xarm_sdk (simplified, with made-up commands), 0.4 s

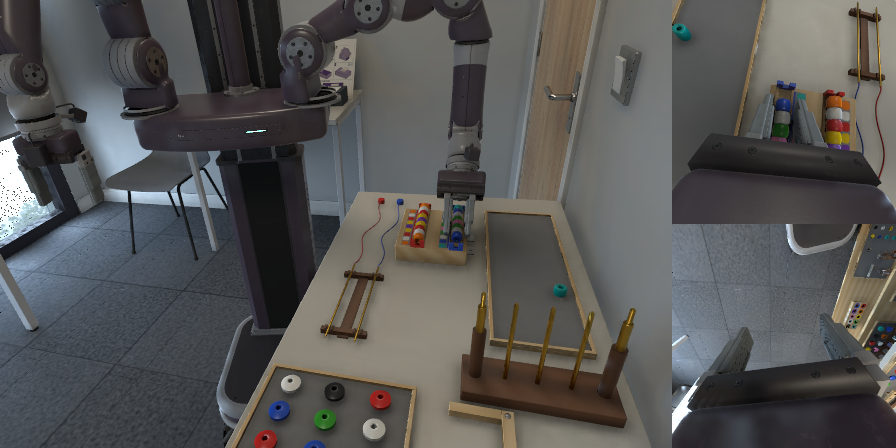R 316 -266 204, 0 0 -100, 0 100 0, 94. L 273 481 59, 69 -18 -71, -25 -97 1, 30. Base. Camera 1039 289 519, -87 -6 -49, -3 100 -8
right.set_servo_cartesian([316.0, -265.5, 203.7, -180.0, -0.1, -180.0])
right.set_gripper_position(850)
left.set_servo_cartesian([273.3, 481.2, 59.4, 179.1, -45.1, -13.6])
left.set_gripper_position(271)
base.move(0.0, 0.0, 0.0)

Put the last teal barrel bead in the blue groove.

left.set_servo_cartesian([274.5, 481.9, 66.4, 179.2, -44.6, -13.6])
